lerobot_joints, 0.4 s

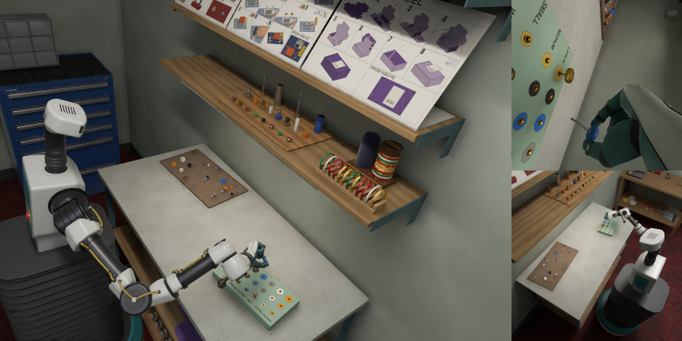R joints 35 57 87 88 -59 -99, 622 -494 122, 81 -20 -56, 26 97 2, 9, tips 16 29 124, 16 62 126, 7 44 67, -10 42 60, -21 40 54. Torso joints 238. Base. Camera -45 -1209 1189, 51 65 -57, 83 -54 13
{"j1.pos": 34.9, "j2.pos": 57.2, "j3.pos": 87.0, "j4.pos": 88.0, "j5.pos": -59.0, "j6.pos": -99.2, "grip.pos": 9, "thumb_x.pos": 15.7, "thumb_y.pos": 29.2, "thumb_z.pos": 124.3, "index_x.pos": 15.8, "index_y.pos": 61.8, "index_z.pos": 125.7, "middle_x.pos": 6.8, "middle_y.pos": 43.6, "middle_z.pos": 67.3, "ring_x.pos": -10.3, "ring_y.pos": 41.7, "ring_z.pos": 59.7, "little_x.pos": -21.3, "little_y.pos": 40.0, "little_z.pos": 54.3, "t1.pos": 238.0, "forward.pos": 0.0, "left.pos": 0.0, "turn_left.pos": 0.0}

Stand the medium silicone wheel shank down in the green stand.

{"j1.pos": 35.1, "j2.pos": 57.1, "j3.pos": 87.0, "j4.pos": 87.7, "j5.pos": -59.1, "j6.pos": -99.1, "grip.pos": 0, "thumb_x.pos": 16.1, "thumb_y.pos": 34.2, "thumb_z.pos": 122.9, "index_x.pos": 16.4, "index_y.pos": 57.1, "index_z.pos": 124.5, "middle_x.pos": 6.7, "middle_y.pos": 43.6, "middle_z.pos": 67.2, "ring_x.pos": -10.5, "ring_y.pos": 41.9, "ring_z.pos": 59.5, "little_x.pos": -20.4, "little_y.pos": 40.1, "little_z.pos": 54.8, "t1.pos": 238.0, "forward.pos": -0.4, "left.pos": -5.2, "turn_left.pos": -1.7}
